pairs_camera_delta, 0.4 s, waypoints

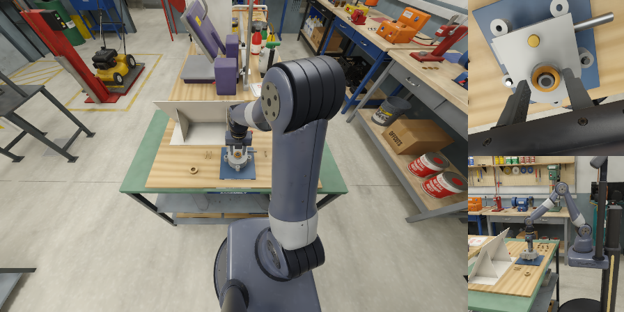R 18 -18 741, -1 59 80, 100 1 0, 45. Base. Head 0 54. Camera 714, 0 -58 -81

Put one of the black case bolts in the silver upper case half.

position x=+64 y=+4 z=-30 rotation rx=+0.1 ry=-0.1 rz=+0.0 grip=-19
